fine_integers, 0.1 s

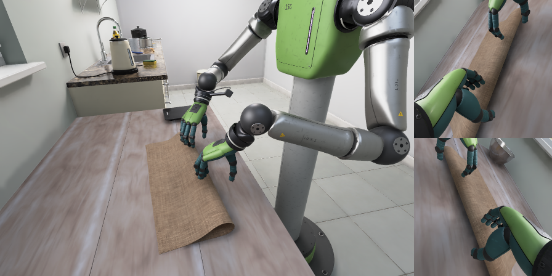R 473 -45 65, 0 1 -100, 82 58 0, 66, tips 15 6 124, 21 87 126, 4 87 125, -12 88 122, -28 90 109. L 492 183 67, -1 0 -100, -70 71 1, 66, tips 15 -6 124, 21 -87 125, 4 -87 125, -12 -88 122, -27 -86 110. Camera 705 668 472, -31 -83 -47, -93 37 -4
47346,-4532,6482,-14429,-27837,-88,6598,1505,614,12417,2057,8693,12574,396,8732,12541,-1247,8785,12174,-2760,8972,10900,49247,18286,6685,11878,-28993,-59,6591,1511,-627,12437,2128,-8730,12537,375,-8707,12510,-1241,-8799,12150,-2700,-8600,11008

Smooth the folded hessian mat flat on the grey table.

47549,-4493,4387,-14432,-27831,-89,6602,1536,594,12408,2054,8744,12523,404,8775,12550,-1240,8705,12199,-2750,9004,10934,49432,18231,4560,11888,-28993,-46,6624,1532,-596,12420,2119,-8747,12523,371,-8712,12506,-1238,-8818,12150,-2783,-8950,10854
